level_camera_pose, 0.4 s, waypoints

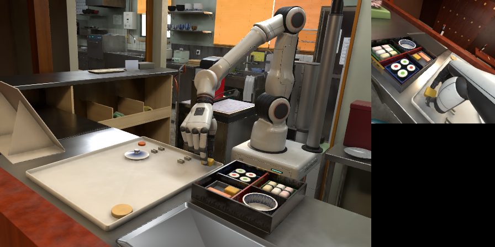R 99 425 1029, 16 98 -7, -41 0 -91, 14, tips 21 42 177, 22 91 178, 9 63 94, -14 59 84, -31 57 76. Base. Camera 1407, 1 28 96, 100 -5 0
R525606507516598493459500409014t500500500i500500500m500500500r500500500l500500500 B500500500

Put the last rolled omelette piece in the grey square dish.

R528597490520598497449508414000t501505499i500495499m499500500
